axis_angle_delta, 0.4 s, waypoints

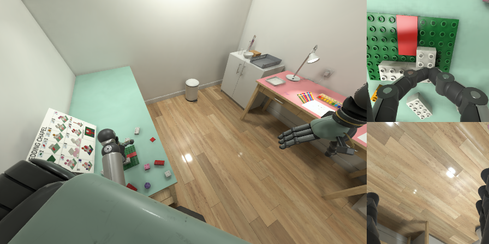R 491 -318 400, 0 0 -100, 0 100 0, 126, tips 0 -75 145, 23 74 147, 0 74 147, -23 74 147. L 315 490 72, -1 0 -100, -69 -73 1, 0, tips 0 9 144, 23 -89 140, 0 -3 146, -23 -87 141. Base. Head 20 49. Camera 127 26 799, 62 22 -75, 34 -94 0

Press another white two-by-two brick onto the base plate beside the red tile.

right position: 0.1 0.0 0.0
left position: 0.2 0.2 0.1; rotation: -0.53 0.85 0.07 0.2; thumb: 0.0 -0.8 -0.4; index: 0.0 0.2 0.1; middle: 0.0 1.4 -0.7; ring: 0.0 0.7 0.3
base: 0.0 0.0 0.0
